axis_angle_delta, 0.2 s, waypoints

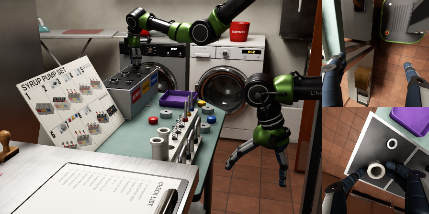R 699 -486 958, -1 2 -100, -53 85 3, 47, tips 0 -33 145, 12 32 146, -12 32 146. L 130 218 846, 25 0 -97, -97 3 -25, 126, tips 0 75 145, 12 -74 147, -12 -74 147. Base. Camera 181 1076 1340, 23 -91 -34, -97 -24 -1

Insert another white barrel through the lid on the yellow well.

right position: -0.1 0.5 2.0; gripper: 4.8; thumb: 0.0 0.0 0.0; index: 0.0 0.1 0.1; middle: 0.0 0.1 0.1
left index: 0.0 0.0 0.0; middle: 0.0 0.0 0.0
base: 0.0 0.0 0.0
